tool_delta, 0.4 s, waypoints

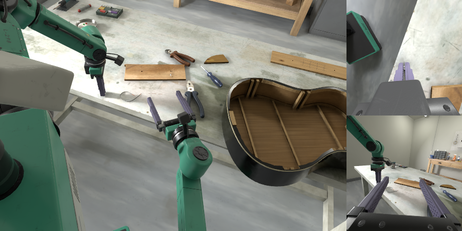R 2 555 552, -36 0 93, 93 0 36, 80. L -234 701 720, 0 100 0, -7 0 100, 4. Camera 714, 4 75 66, 100 -5 0

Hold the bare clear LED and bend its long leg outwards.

R500500500 L500500497500500500496
